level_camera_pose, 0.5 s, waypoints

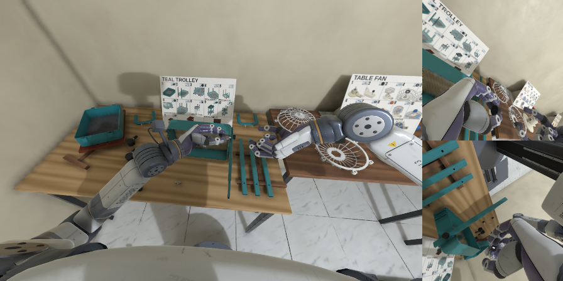R 147 325 297, -64 27 72, -45 62 -64, 34, tips 15 22 124, 23 71 125, 6 71 125, -10 40 66, -21 39 60. L 32 340 311, 99 12 0, 1 -14 -99, 14, tips 16 -30 124, 24 -59 125, 7 -60 126, -10 -43 56, -22 -42 51. Base. Head 5 49. Camera 619, 0 76 65, 100 0 0
R537581324436527572455562436034t500500500i500500500m500500500r500500500l500500500 L508585328599512500501486401014t500500500i500500500m500500500r500500500l500500500 B500500500 E500500

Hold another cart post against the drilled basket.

R538590322458564565437531429034r499500500l501500500 L508585328599512500501486401000t501490497i499504499m499505498r499500500l501501501
